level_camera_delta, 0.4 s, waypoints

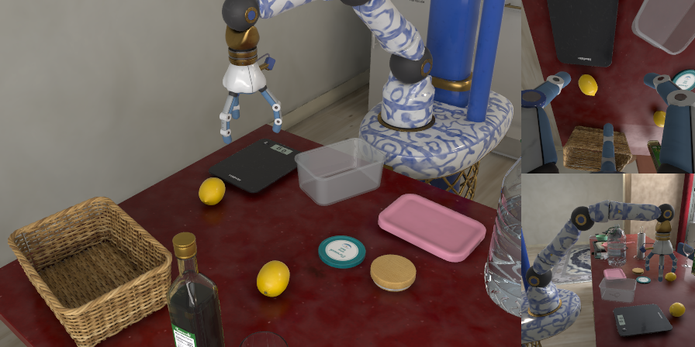R -61 592 1161, -2 100 -1, 39 0 -92, 115, tips 0 -68 147, 56 33 147, -56 33 147. Camera 786, -3 53 85, 100 5 0

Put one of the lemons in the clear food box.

R418558499499525502508t500497499i504503499m496503499
